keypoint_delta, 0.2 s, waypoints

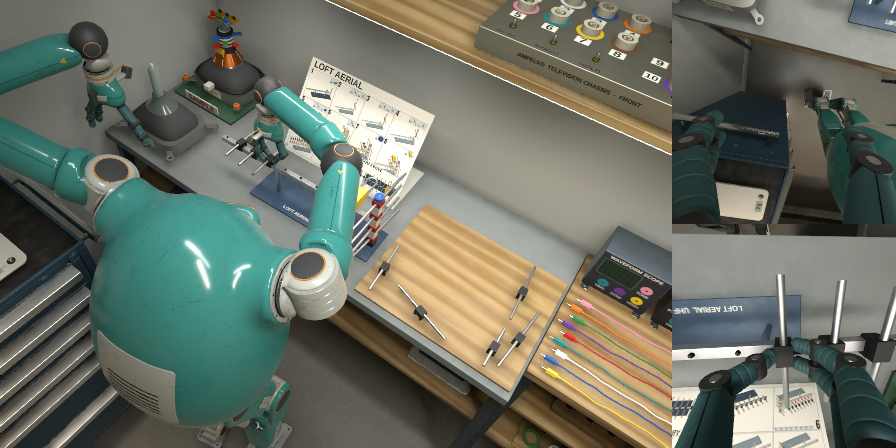R -124 1053 1061, -2 100 3, -83 -3 55, 13, tips 0 -15 144, 12 15 145, -12 15 146. L -458 853 929, 0 100 0, 89 0 -46, 126, tips 0 75 145, 12 -74 147, -12 -74 147. Base. Camera 1186, 5 78 62, 100 -6 0

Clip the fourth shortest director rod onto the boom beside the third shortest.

R499502501490500505511502491t500532481i500474488m500472487 L500499502500501499500501499 B500500500
